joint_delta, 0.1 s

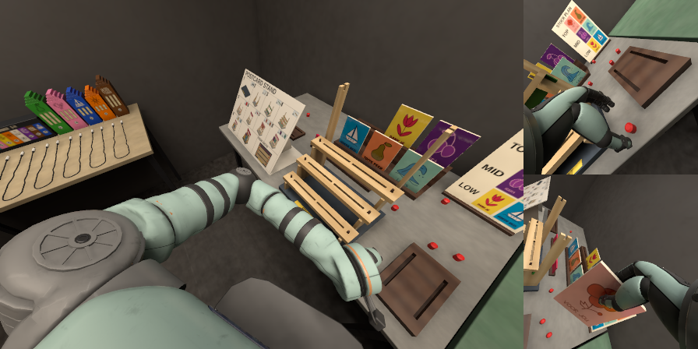R joints 90 107 -54 117 122 -75 45, 450 -330 420, 16 5 -99, 95 25 17, 3, tips 13 31 105, 21 46 106, 6 47 106. L joints 65 14 -79 116 57 -109 113, 321 -110 59, 1 0 -100, -86 51 -1, 58, tips 13 -4 105, 20 -75 106, 6 -75 106. Torso joints 251. Base. Head 28 44. Camera 125 36 573, 55 34 -77, 47 -88 -6

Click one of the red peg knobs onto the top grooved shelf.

R500500500500500499501497t500504499i499498499m500498499 L492499493493487507500495t500496500i500503500m500506500 E500500
